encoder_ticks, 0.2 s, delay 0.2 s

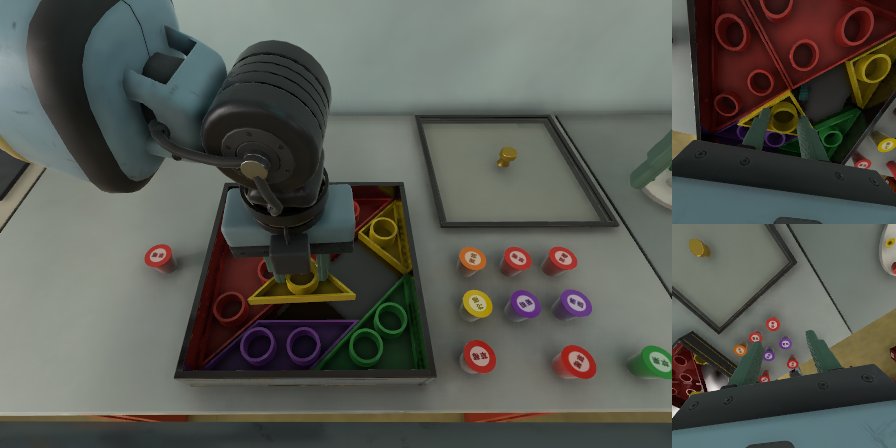R joints 140 70 -88 117 -75 104 -105, 427 -348 179, 0 0 -100, -43 -90 0, 60. L joints 139 21 -101 120 -79 78 -81, 382 41 82, 0 0 -100, 5 -100 0, 39. Torso joints 329. Base. Head 0 55. Camera 211 0 418, 58 0 -82, 0 -100 0
3643,2845,1049,3383,1191,3228,849,60,3629,2287,900,3413,1153,2940,1131,39,329,0,0,2048,2049,2672

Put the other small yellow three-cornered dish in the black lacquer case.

3643,2845,1049,3383,1191,3228,848,60,3610,2268,892,3427,1125,2924,1133,29,329,0,0,2048,2048,2671
